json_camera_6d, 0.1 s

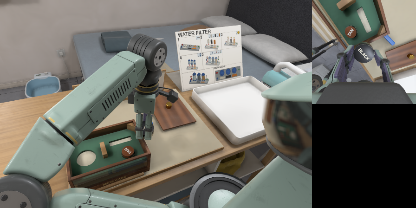R -34 69 601, -6 75 65, 7 -65 76, 54. Base. Camera 1458, 6 -76 -65
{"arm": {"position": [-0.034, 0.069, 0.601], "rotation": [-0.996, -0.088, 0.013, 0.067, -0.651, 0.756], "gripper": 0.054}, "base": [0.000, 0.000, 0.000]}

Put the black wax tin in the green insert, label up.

{"arm": {"position": [-0.087, 0.072, 0.580], "rotation": [-0.997, -0.023, -0.074, -0.041, -0.661, 0.750], "gripper": 0.048}, "base": [0.000, 0.000, 0.000]}
